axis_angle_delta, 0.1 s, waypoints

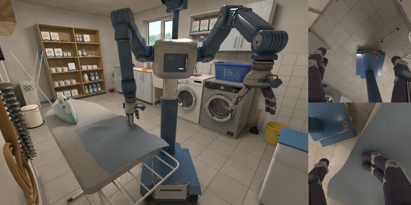R 424 -261 898, -12 3 -99, 96 -25 -13, 67, tips 0 -72 145, 12 12 146, -12 12 146. L 659 225 1089, 0 0 -100, 0 -100 0, 126, tips 0 75 145, 12 -74 147, -12 -74 147. Camera 1152 -136 1296, -94 -1 -34, -1 100 0

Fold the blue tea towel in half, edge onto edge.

right position: -2.0 1.1 -0.4; rotation: 0.34 0.94 0.04 0.8; gripper: 6.6; index: 0.0 -0.1 0.0; middle: 0.0 0.0 0.0
left position: 0.1 0.0 0.0; rotation: -0.23 -0.97 0.01 0.1
